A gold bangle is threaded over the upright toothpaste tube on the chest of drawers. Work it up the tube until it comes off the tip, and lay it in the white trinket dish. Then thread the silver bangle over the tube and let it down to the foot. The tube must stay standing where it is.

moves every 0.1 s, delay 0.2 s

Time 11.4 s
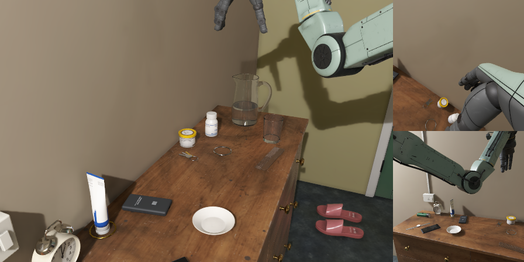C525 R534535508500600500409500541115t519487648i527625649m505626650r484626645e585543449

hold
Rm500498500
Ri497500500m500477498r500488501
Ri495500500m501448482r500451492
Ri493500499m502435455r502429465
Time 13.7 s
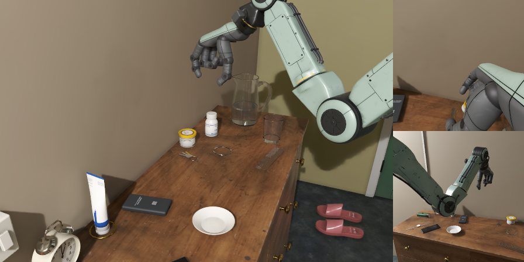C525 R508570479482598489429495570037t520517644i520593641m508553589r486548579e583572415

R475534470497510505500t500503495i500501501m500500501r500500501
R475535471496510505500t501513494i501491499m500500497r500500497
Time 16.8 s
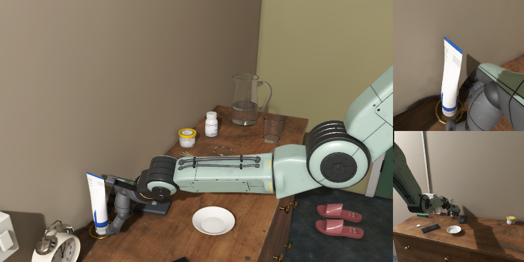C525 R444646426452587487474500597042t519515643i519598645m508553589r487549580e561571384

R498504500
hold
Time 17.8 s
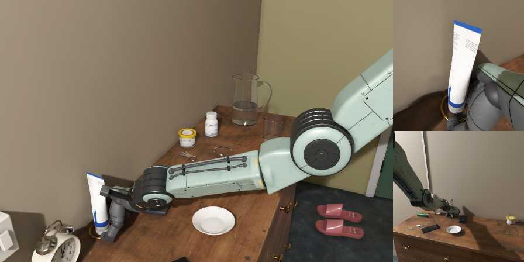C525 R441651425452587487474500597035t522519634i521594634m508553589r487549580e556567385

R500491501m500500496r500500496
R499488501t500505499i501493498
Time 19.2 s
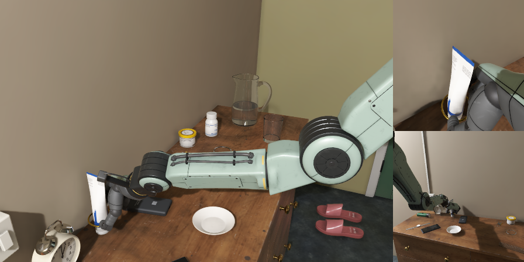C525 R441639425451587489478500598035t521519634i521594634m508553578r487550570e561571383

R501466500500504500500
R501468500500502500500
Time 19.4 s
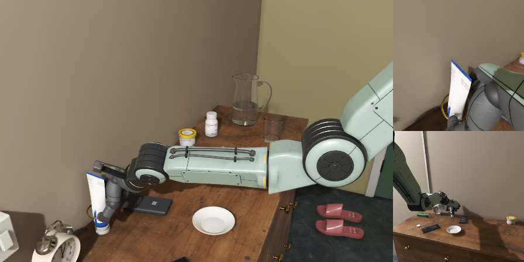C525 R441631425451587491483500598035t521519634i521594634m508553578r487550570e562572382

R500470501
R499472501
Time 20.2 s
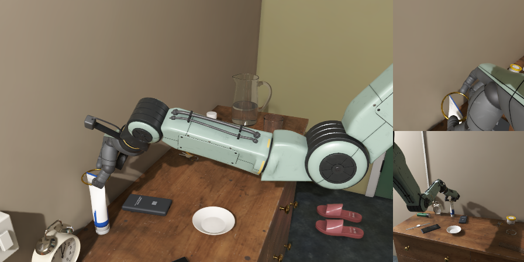C525 R442608425450586492484500599035t521519634i521594634m508553578r487550570e562572382

R519484501500502499500
R534490501500503498500
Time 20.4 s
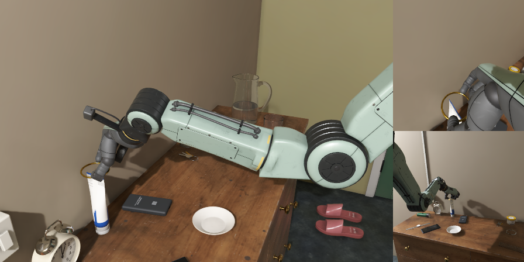C525 R443604425451587493485500599035t521519634i521594634m508553578r487550570e562572382

R545498501500504498500
R549505501500504497500
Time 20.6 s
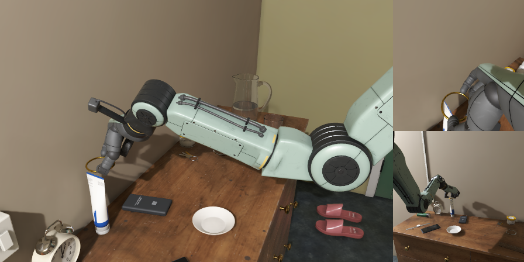C525 R452601426452587494488500599035t521519634i521594634m508553578r487550570e567575381

R548515501500505497500
R546523501500505497500
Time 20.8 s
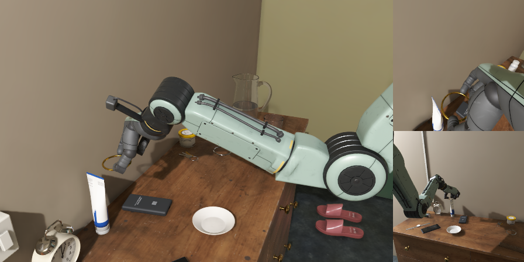C525 R461602426453588495490500600035t521519634i521594634m508553578r487550570e574579380

R546528501500505497500
R546529501500505497500
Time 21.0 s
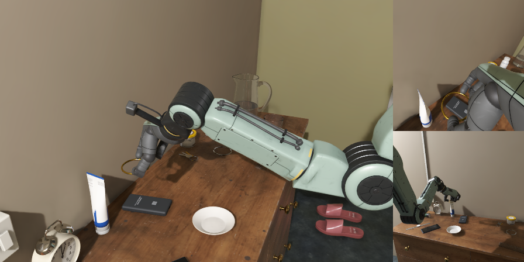C525 R471607426454589497494500600035t521519634i521594634m508553578r487550570e583583378

R545529501500505496500
R545529501500505496500
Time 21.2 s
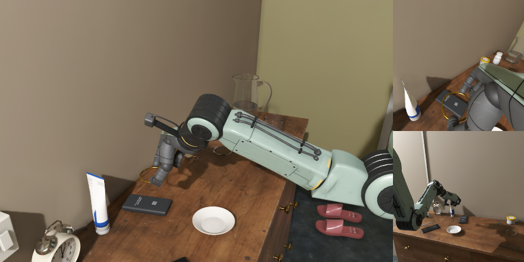C525 R484615426457590499499500600035t521519634i521594634m508553578r487550570e592586376

R544530501500504497500
R543530501500504497500
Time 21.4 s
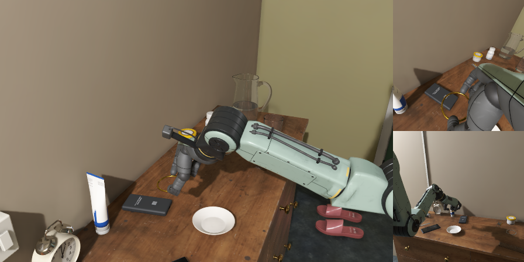C525 R494621427459591501503500600035t521519634i521594634m508553578r487550570e600588374

R540531501500504497500t501506498m500501499r500501499
R535532501500504498500
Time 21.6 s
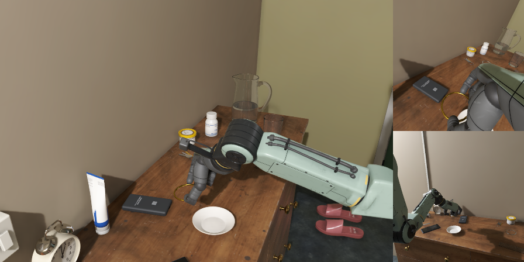C525 R501626427461592502505500600035t521519634i521594634m508553578r487550570e608589372

R521529500500503498500
R508524500
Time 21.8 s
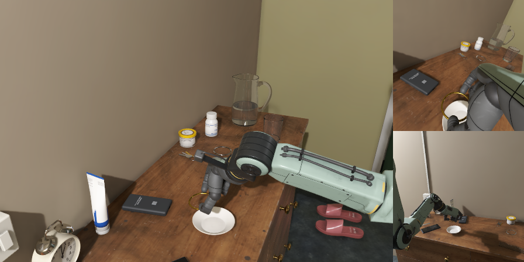C525 R510633427462592503508500600036t522519634i521594634m508553578r487551569e615589370

R501513500
hold
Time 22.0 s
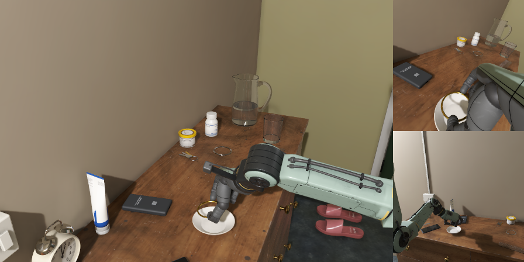C525 R512639427463593503509500600036t523519634i521594634m508554578r487551569e617589370

hold
hold
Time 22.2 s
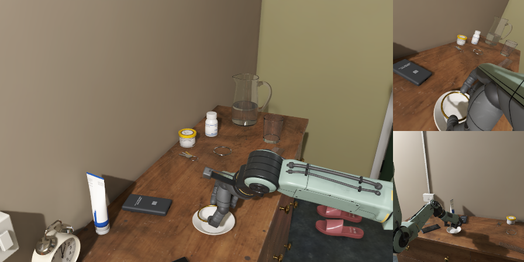C525 R512640427463593503509500600036t523519634i521594634m508554578r487551569e617589370

R500507500
R499515500
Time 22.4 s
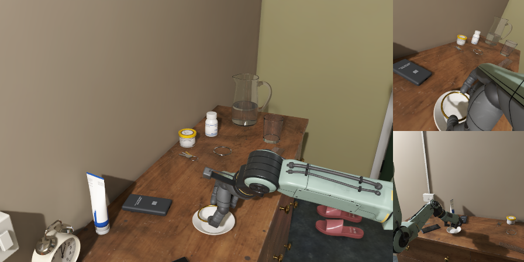C525 R512640427463593503509500600036t523519634i521594634m508554578r487551569e617589370

R499515500
R500511500
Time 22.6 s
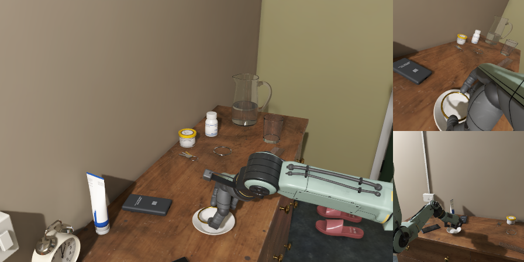C525 R512643427463593503509500600036t523519634i521594634m508554578r487551569e616589370

R501505500
hold
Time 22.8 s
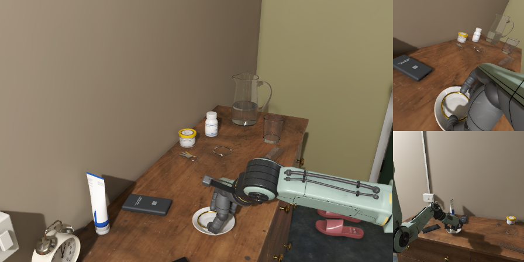C525 R512646427463593503509500600036t523519634i521594634m508554578r487551569e616589370

hold
R500499500t499503499i500497499
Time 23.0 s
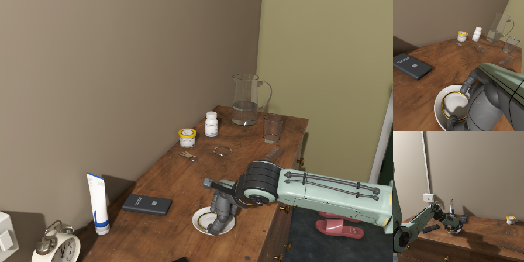C525 R512646427463593503509500600036t523519634i521594634m508554578r487551569e616589370

R501497500t499500500i500499500
R502496500t500499501i500501501
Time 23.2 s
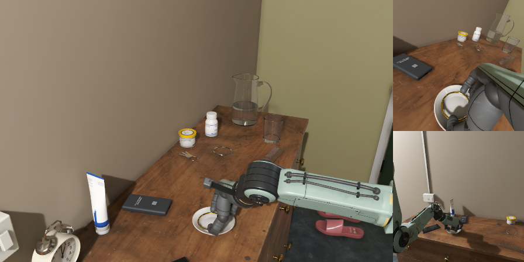C525 R512646427463593503509500600036t523519634i521594634m508554578r487551569e616589370

R502496500i500501502
Rt500498503i499502503
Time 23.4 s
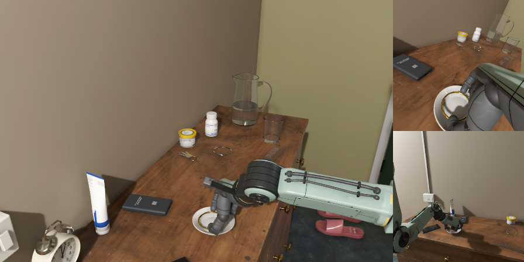C525 R512645427463593503509500600036t522519634i521594634m508554578r487551569e617589370

Rt498496507i499502506m500499504r500499504
Rt498496508i499501507m500500507r500499506
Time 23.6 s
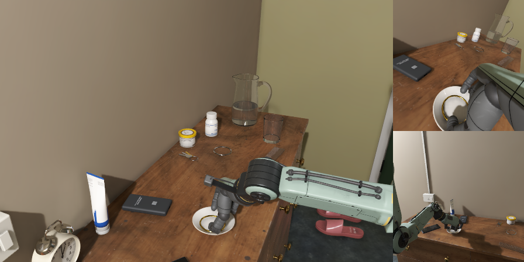C525 R512645427463593503509500600038t522518635i520595636m508554578r487551569e617589370

Ri500501506m500500507r500498508
Rt498497503i500502504m500500507r500499506
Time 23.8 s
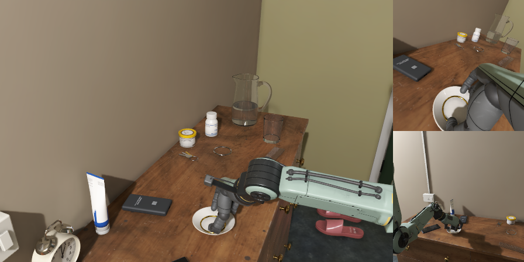C525 R512645427463593503509500600041t521515642i519597642m508553582r487550573e617589370

Rt496499501m500499505r500499505
R500500500t496498501i500502502m500499504
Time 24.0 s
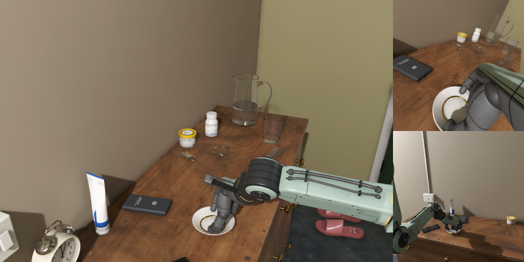C525 R512644427463593503509500600041t521515643i520597644m508553585r487549577e617589370

R500492501t497499499
R501483504t497499499
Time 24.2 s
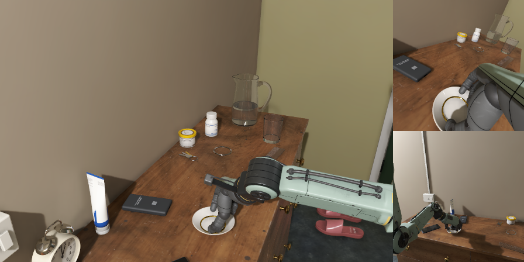C525 R512644427463593503509501600041t518515644i520598645m508552589r487548579e617589370

R504480518501501501500t501500500
R508483533501502501500i500500499
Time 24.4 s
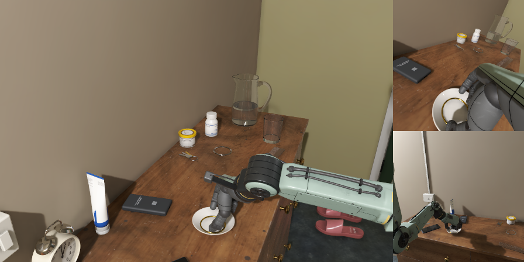C525 R513639429463593503509500600042t517514643i520599646m508552589r487548579e617589370

R510490544500503501500t503499501
R510497550500504501500
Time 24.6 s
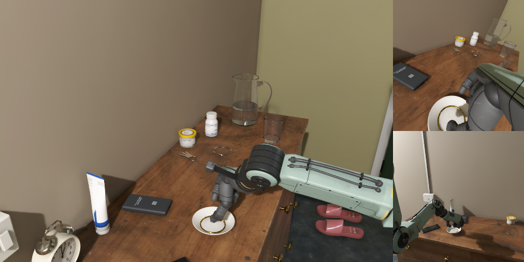C525 R514637435462593504510500599042t518514644i520599646m508552589r487548579e616589370

R511499551501504501500
R512499551501504502500
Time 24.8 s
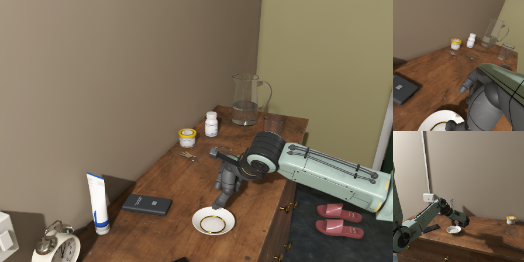C525 R517636446462592504513501599043t519514644i520599645m508552589r487548579e614589372

R512499551501504502500
R512499551501504501500
